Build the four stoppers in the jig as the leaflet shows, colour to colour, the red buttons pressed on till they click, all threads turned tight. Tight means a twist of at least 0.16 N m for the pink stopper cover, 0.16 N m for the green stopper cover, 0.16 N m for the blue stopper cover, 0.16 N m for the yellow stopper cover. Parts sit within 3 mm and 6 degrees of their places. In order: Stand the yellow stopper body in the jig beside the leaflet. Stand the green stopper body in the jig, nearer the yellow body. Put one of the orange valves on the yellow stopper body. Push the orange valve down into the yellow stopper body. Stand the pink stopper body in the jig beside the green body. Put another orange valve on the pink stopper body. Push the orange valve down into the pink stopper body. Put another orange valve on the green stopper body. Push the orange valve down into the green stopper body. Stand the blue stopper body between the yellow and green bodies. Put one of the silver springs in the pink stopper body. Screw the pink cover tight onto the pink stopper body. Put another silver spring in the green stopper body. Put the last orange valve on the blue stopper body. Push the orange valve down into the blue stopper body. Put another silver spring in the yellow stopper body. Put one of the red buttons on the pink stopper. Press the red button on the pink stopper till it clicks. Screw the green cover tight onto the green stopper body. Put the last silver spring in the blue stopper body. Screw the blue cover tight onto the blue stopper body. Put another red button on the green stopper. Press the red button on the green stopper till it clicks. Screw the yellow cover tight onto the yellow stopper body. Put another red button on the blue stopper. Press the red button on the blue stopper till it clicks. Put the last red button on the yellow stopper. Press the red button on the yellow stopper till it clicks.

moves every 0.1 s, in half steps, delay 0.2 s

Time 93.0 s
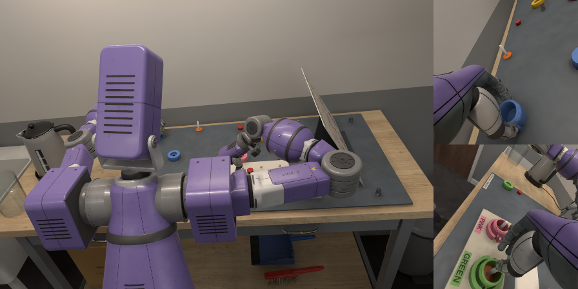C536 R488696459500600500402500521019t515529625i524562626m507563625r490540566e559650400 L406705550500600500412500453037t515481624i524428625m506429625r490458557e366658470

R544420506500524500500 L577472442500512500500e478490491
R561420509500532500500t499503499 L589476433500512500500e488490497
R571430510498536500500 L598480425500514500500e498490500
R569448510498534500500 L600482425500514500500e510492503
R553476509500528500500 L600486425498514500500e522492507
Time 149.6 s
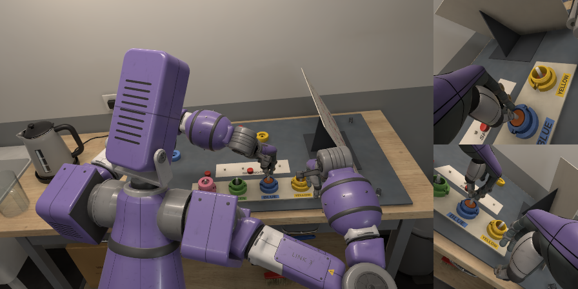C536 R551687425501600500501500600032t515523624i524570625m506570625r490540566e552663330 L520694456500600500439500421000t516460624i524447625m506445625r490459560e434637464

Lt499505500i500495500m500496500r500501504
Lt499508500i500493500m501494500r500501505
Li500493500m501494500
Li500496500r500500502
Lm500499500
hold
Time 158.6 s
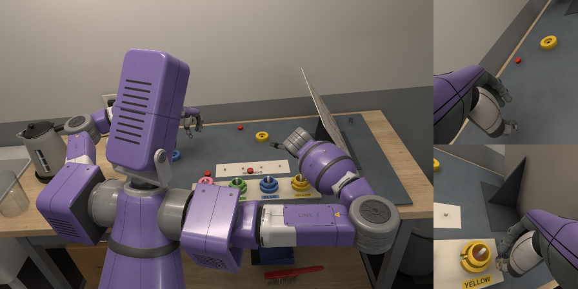C536 R553693449500600500564500577008t516533624i524556625m506557625r490541561e563648358 L455688519500600500443500418032t515477624i524430625m507430625r490460566e370646473

R496494506
hold
hold
R496508502
R492514502
R492516502
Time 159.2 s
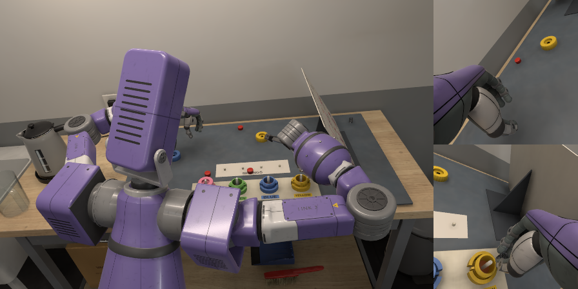C536 R549689455500600500561500579008t516533624i524556625m506557625r490541561e563646365 L455688518500600500443500418032t515477624i524430625m507430625r490460566e370646473

R492514502
R496512502
R498512502
R500514500
R500518500
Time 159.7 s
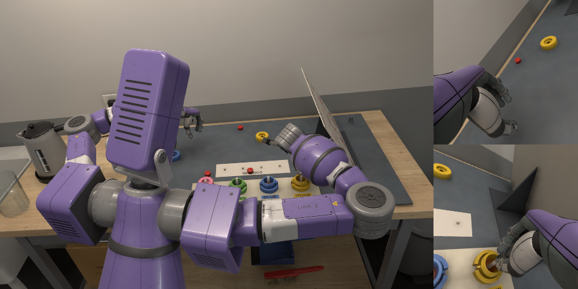C536 R548693455500600500561500579008t516533624i524556625m506557625r490541561e563647366 L455688519500600500443500418032t515477624i524430625m507430625r490460566e370646473

R502520500e502498498
R500518500e502498498
R500518500
R500520500
hold
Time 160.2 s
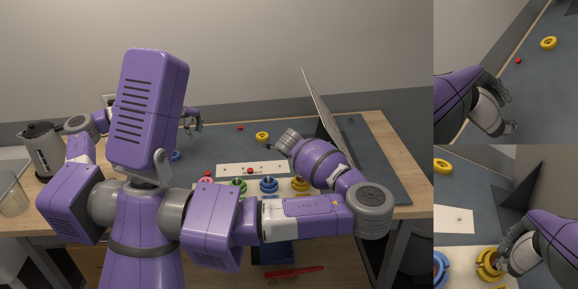C536 R548698455500600500561500579008t516533624i524556625m506557625r490541561e563647366 L455688519500600500443500418032t515477624i524430625m507430625r490460566e370645473

hold
R500500500
hold
Rt499503500i500499500m500499500
Rt500501500
R500498500t500499500i500501500m500501500
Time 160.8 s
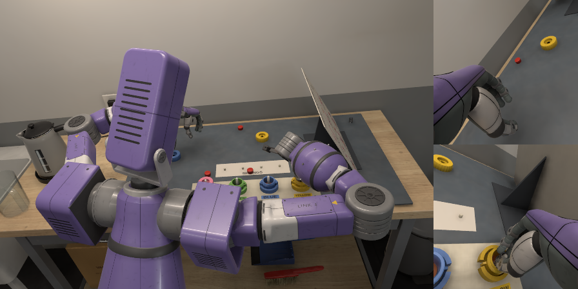C536 R548700455500600500561500579008t516533624i524556626m506557625r490541561e563647366 L455688519500600500443500418032t515477624i524430625m507430625r490460566e370646473

hold
Rt500498500i500502500m500502500
Rt500497500i500503500m500503500
Rt500495500i500507500m500507500r500500501
Rt500497500i500507500r500499503
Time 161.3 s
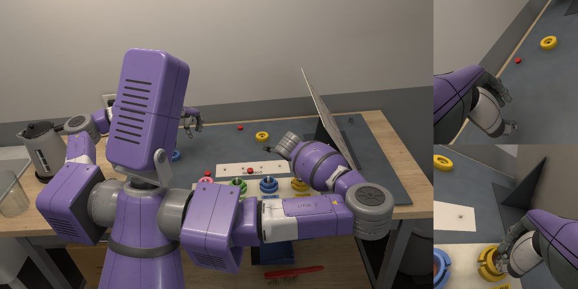C536 R548700455500600500561500579012t515531624i524558626m506559625r490541561e563647366 L455688519500600500443500418032t515477624i524430625m507430625r490460566e370646473

R500496500t500499500r500499504
R500480500t500501500
R502462496t500499500i500502500m500502500r500500502
R513458477500498500500t500499500
R528466455m500501500
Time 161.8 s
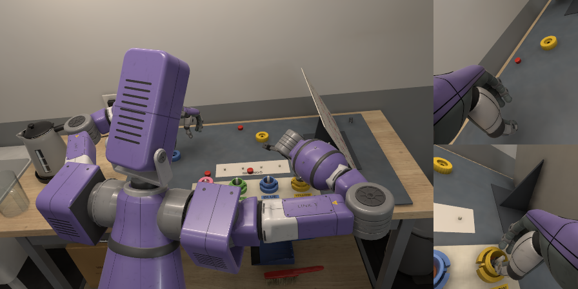C536 R548697455500600500561500579022t515528624i524565626m506565625r490540565e563647366 L455688519500600500443500418032t515477624i524430625m507430625r490460566e370646473

R543476432500498500500
R552488419
R555496411e469540399
R556496413500504502500e463546410
R552494417500508502500
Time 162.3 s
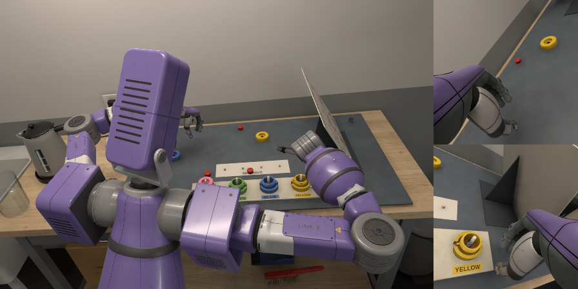C536 R558690439500600500560499580024t515527624i524566626m506566625r490540566e561651348 L455688518500600500443500418032t515477624i524430625m507430625r490460566e370646473

R543490432498508500500
R533490444498506500500
R520490461500504500500
R511494479
R504498494
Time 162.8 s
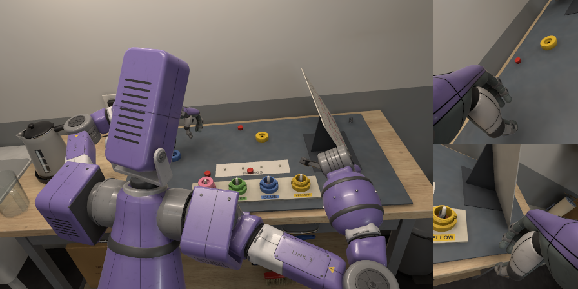C536 R569688420499600501564500577024t515527624i524566626m506566625r490540566e552660329 L455688519500600500443500418032t515477624i524430625m507430625r490460566e370646473

hold
hold
hold
B500497502
B499494505
B499490507
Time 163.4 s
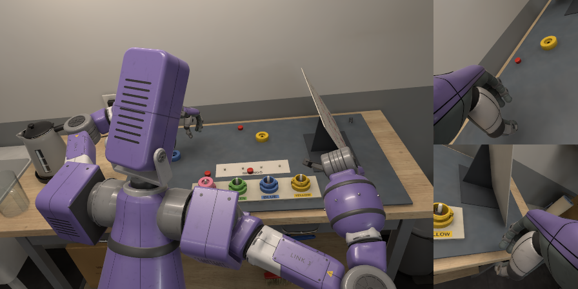C536 R570687419500600500565500576024t515527624i524566626m506566625r490540566e550661327 L455688519500600500443500418032t515477624i524430625m507430625r490460566e370645473

B498487509
B498484511
B498482513
B498479515
B497476517
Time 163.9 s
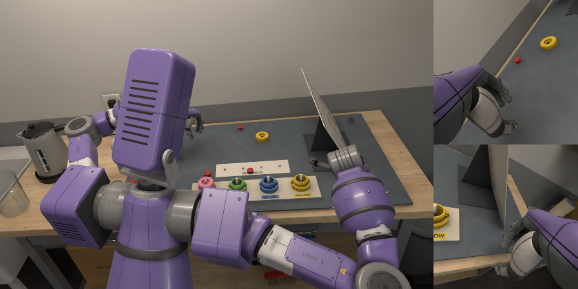C536 R574687420500600500562500578024t515527624i524566626m506566625r490540566e557661328 L456688516500600500446500416032t515477624i524430625m507430625r490460566e372645469

B497473519
B497472521
B497470522
B496467523
B496465525
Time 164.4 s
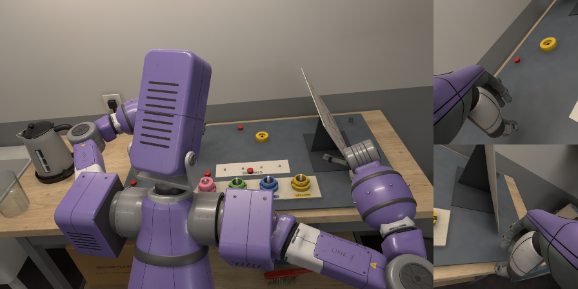C536 R584687425500600500556500583024t515527624i524566626m506566625r490540566e572661332 L458688512500600500452500412032t515477624i524430625m507430625r490460566e378646459

B496464526
B496463527
B496462527
B496461528
B496462528
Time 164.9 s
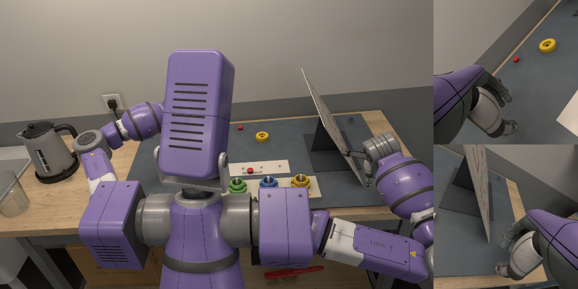C536 R595687432500600500548500588024t515527624i524566626m506566625r490540566e592661337 L462688506500600500460500408032t515477624i524430625m507430625r490460566e387646446

B496461528
B496461528
B496460528
B496462527
B496463527
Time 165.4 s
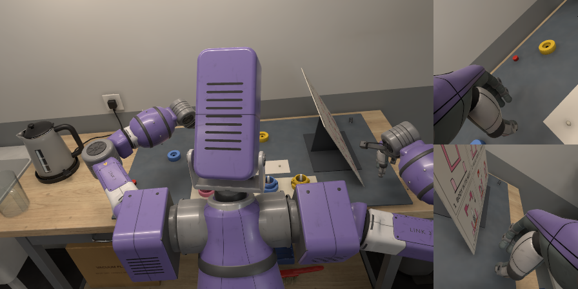C536 R607687440500600500538500592024t515527624i524566626m506566625r490540566e614661347 L467688500500600500471500404032t515477624i524430625m507430625r490460566e399646433

B496464527
B496465525
B497467524
B497469522
B497470521
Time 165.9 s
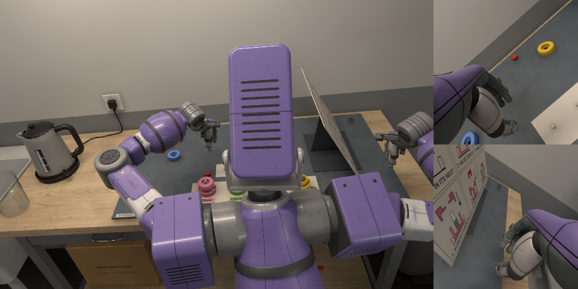C536 R618687450500600500529500596024t515527624i524566626m506566625r490540566e634661357 L473688495500600500480500402032t515477624i524430625m507430625r490460566e411646421

B497473519
B497476518
B497479516
B498481514
B498484511
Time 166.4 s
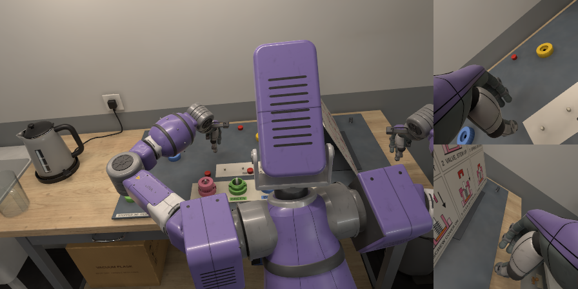C536 R625687457499600500522500598024t515527624i524566626m506566625r490540566e649661367 L477688492500600500488500401032t515477624i524430625m507430625r490460566e421646413

B498486509
B499490507
B499494505
B499497503
hold
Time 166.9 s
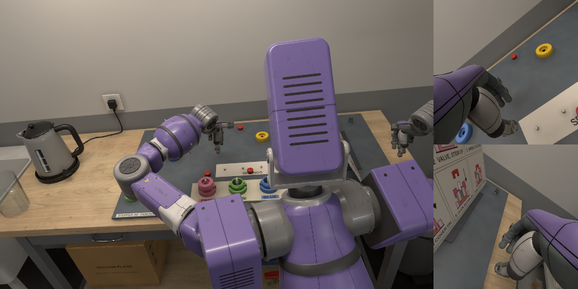C536 R629687461499600500518500598024t515527624i524566626m506566625r490540566e656661372 L479688491499600500491500400032t515477624i524430625m507430625r490460566e427645409

hold
hold
hold
R497498522 L480498497
R496496548 L456496494
R494498570 L436500493
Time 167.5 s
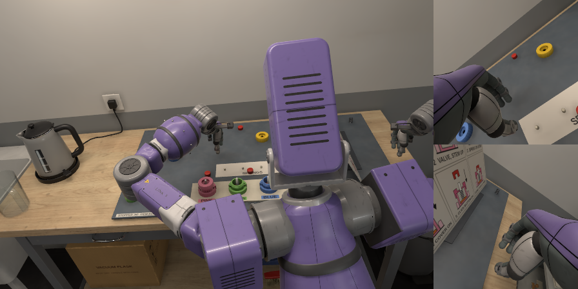C536 R628687462500600500518500598024t515527624i524566626m506566625r490540566e657661373 L479688490500600500492500400032t515477624i524430625m507430625r490460566e428645409

R492504585500498500500 L423506492
R491510601 L407510489
R490512613 L397512487e467508452
R488514621502498498500 L391514488e469504448
R488516625 L387514488e476506455
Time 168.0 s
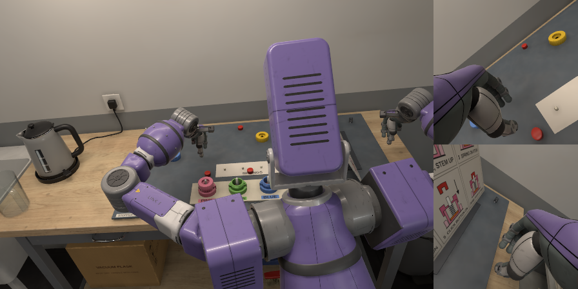C536 R627688482499600500517501599024t515527624i524566626m506566625r490540566e657653391 L461688488500600500491500400032t515477624i524430625m507430625r490460566e420648399

R489516627502498500500 L387516486e480508461
R490518625502498500500 L389520486500502500500e482510463
R491522629502498498500e425484608 L385520486
R490522625502498498500e411490607 L387518486
R492520611e407502595 L391518488500500500500
